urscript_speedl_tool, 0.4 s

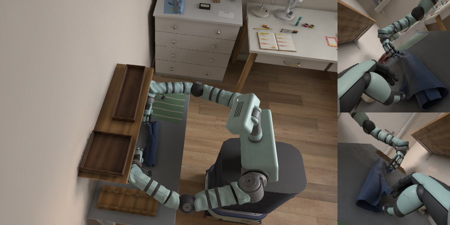R -73 1278 781, 4 93 -36, -33 -33 -88, 24, tips 13 21 105, 17 58 105, 4 58 106. L -100 1280 562, 13 93 35, 9 34 -94, 25, tips 13 -20 104, 18 -58 105, 3 -58 105. Base. Camera 2111, 3 83 55, 100 -4 0

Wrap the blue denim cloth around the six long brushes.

speedl(in_tool([-0.001, 0.002, -0.034, -0.10, -0.29, 0.27]), a=5) # right
rq_move(176) # right
set_thumb([0.000, 0.000, 0.000]) # right
set_index([0.000, 0.000, 0.000]) # right
set_middle([0.000, 0.000, 0.000]) # right
speedl(in_tool([-0.002, -0.002, -0.040, 0.09, -0.32, -0.29]), a=5) # left
rq_move(176) # left
set_thumb([0.000, 0.000, 0.000]) # left
set_index([0.000, 0.000, 0.000]) # left
set_middle([0.000, 0.000, 0.000]) # left
set_base([0.000, 0.000, 0.000])
